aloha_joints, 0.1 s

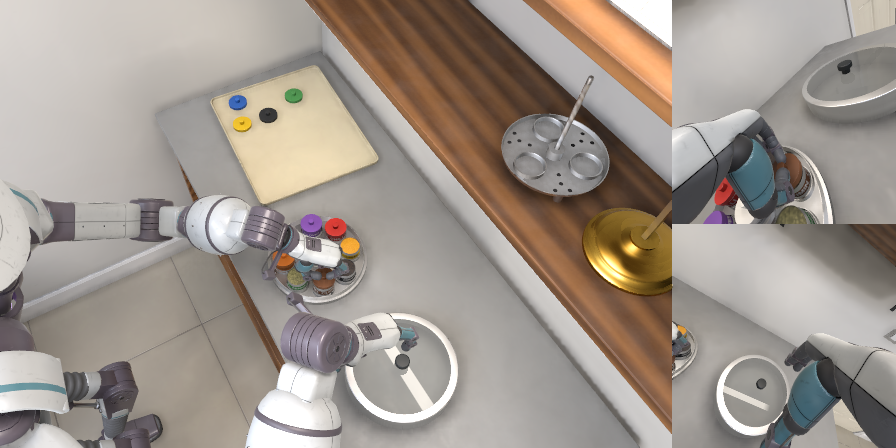R joints 88 58 -39 119 -122 93 -135, 707 -294 271, 0 0 -100, 100 0 0, 119, tips 21 -14 152, 30 130 154, 6 130 155. L joints 65 19 -39 113 21 -89 30, 731 -5 64, 7 -2 -100, -95 30 -7, 2, tips 24 -40 133, 27 -70 135, 9 -56 78. Torso joints 405. Base. Camera 490 -639 1353, 21 50 -84, 92 -40 0
[1.143, 0.335, -0.674, 1.967, 0.360, -1.561, 0.518, 0.02, 0.024, -0.040, 0.133, 0.027, -0.070, 0.135, 0.009, -0.056, 0.078, 1.541, 1.010, -0.681, 2.076, -2.135, 1.626, -2.362, 1.00, 0.021, -0.014, 0.152, 0.030, 0.130, 0.154, 0.006, 0.130, 0.155, 0.405, 0.000, 0.000, 0.000]

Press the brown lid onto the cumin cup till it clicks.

[1.124, 0.338, -0.679, 1.961, 0.348, -1.538, 0.517, 0.00, 0.025, -0.047, 0.130, 0.029, -0.063, 0.132, 0.009, -0.056, 0.078, 1.541, 1.010, -0.681, 2.076, -2.135, 1.627, -2.362, 1.00, 0.021, -0.014, 0.152, 0.030, 0.130, 0.154, 0.006, 0.130, 0.155, 0.405, 0.000, 0.000, 0.000]
